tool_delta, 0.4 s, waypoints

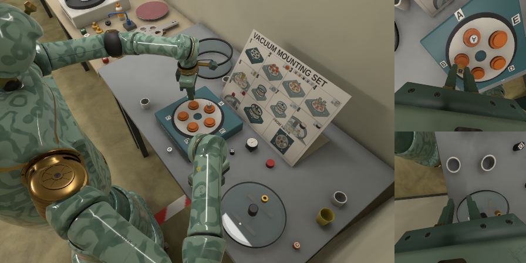R -5 732 321, 1 100 0, 75 -1 67, 30. L -63 727 696, 1 100 0, -18 0 -98, 16. Base. Camera 842, -5 81 58, 100 6 0

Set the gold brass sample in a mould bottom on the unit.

R500500500 L504503526500500500484 B500500500
